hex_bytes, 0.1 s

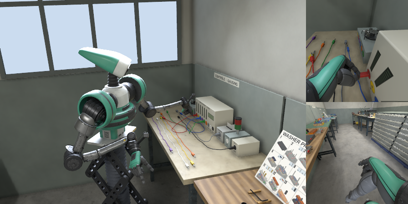R -64 758 1148, 56 80 -21, -37 1 -93, 72, tips 15 -12 123, 15 106 124, 6 43 74, -10 40 66, -22 39 60. L 307 789 2099, 56 81 15, 39 -10 -92, 0, tips 12 -45 122, 16 -54 126, 7 -45 63, -10 -43 56, -22 -41 51. Base. Camera 850, -1 30 95, 100 5 0

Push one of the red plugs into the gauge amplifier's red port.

7FC80A7FF80080080041680080080080080080080080080080080080080080080081280881E800800800FFF800800800800800800800800800800800800800800800800802803
